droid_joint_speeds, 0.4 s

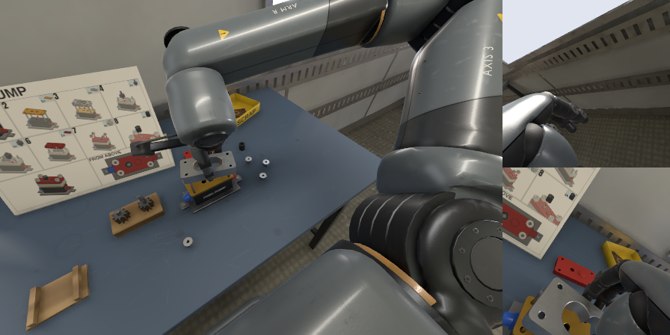R joints 119 77 -96 132 -98 79 -86, 425 -110 963, -1 0 -100, 96 -27 -1, 52, tips 17 13 124, 27 82 125, 6 82 124, -14 43 56. L joints -35 59 64 135 61 -101 45, 313 566 1011, 0 1 -100, -70 -71 -1, 96, tips 17 13 122, 29 -106 123, 6 -107 125, -18 -107 121. Torso joints 532. Base. Camera 118 -42 1285, 57 -35 -74, -52 -85 0

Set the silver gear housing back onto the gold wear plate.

[-0.16, 0.21, 0.02, -0.10, -0.02, -0.46, -0.82, 0.61, 0.000, 0.000, 0.000, 0.000, 0.000, 0.000, 0.000, 0.000, 0.000, 0.000, 0.000, 0.000, 0.00, 0.00, 0.00, 0.00, 0.00, 0.00, 0.00, 0.00, 0.000, 0.000, 0.000, 0.000, 0.000, 0.000, 0.000, 0.000, 0.000, 0.000, 0.000, 0.000, 0.000, 0.000, 0.000, 0.000]
